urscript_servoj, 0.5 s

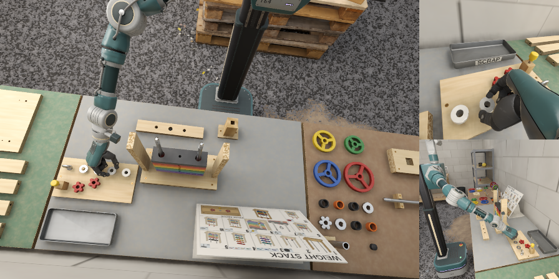R joints 54 56 -91 46 114 -10 22, 630 -501 46, 30 36 -88, 77 -64 0, 14, tips 15 26 124, 15 66 125, 6 43 70, -10 40 63, -21 39 56. Torso joints 760. Base. Camera 791 -202 933, -35 7 -93, -8 99 10
servoj([0.9494, 0.9722, -1.5850, 0.7986, 1.9950, -0.1676, 0.3781])
rq_move(218)
set_thumb([0.015, 0.026, 0.124])
set_index([0.015, 0.066, 0.125])
set_middle([0.006, 0.043, 0.070])
set_ring([-0.010, 0.040, 0.063])
set_little([-0.021, 0.039, 0.056])
set_torso([0.760])
set_base([0.000, 0.000, 0.0000])

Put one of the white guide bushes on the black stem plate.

servoj([1.0299, 1.0071, -1.6993, 0.8619, 1.9295, -0.1518, 0.5075])
rq_move(255)
set_thumb([0.017, 0.045, 0.118])
set_index([0.018, 0.047, 0.119])
set_middle([0.006, 0.044, 0.064])
set_ring([-0.010, 0.040, 0.059])
set_little([-0.021, 0.040, 0.053])
set_base([0.000, 0.000, -0.0001])
